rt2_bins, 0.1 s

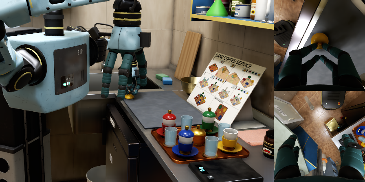R 422 -265 335, 0 0 -100, 0 100 0, 112, tips 19 -66 131, 19 66 131, -19 66 131, -19 -66 131. L 71 646 49, 7 -3 -100, 37 93 0, 11, tips 19 15 131, 19 -13 131, -19 -6 132, -19 8 131. Base. Camera 709 -939 526, -35 90 -27, 93 37 3

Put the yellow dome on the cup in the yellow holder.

0 128 128 128 128 128 128 0 128 128 128 128 128 128 128 128 128 128 128 128 128 128 128 128 128 128 237 128 126 127 128 130 128 128 130 127 128 129 127 128 128 128
